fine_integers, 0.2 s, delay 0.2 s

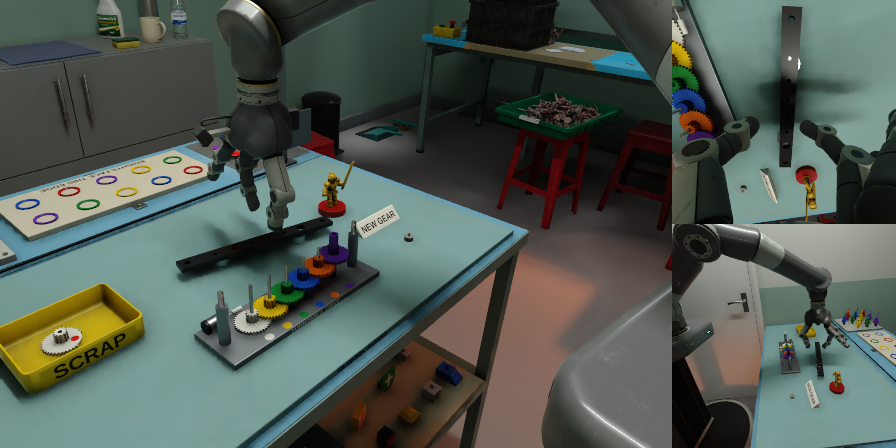R 697 87 101, 3 0 -100, 100 -7 3, 52, tips 0 -44 176, 30 124 157, 0 31 178, -30 123 158. Base. Camera 34 471 493, 68 -55 -49, -62 -79 3
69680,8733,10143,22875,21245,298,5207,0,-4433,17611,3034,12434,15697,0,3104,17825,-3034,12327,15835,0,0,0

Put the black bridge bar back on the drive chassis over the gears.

70497,8962,7430,22920,21146,364,3188,0,-3317,17518,3034,12375,15759,0,2337,17674,-3034,12358,15757,6,-1,-1
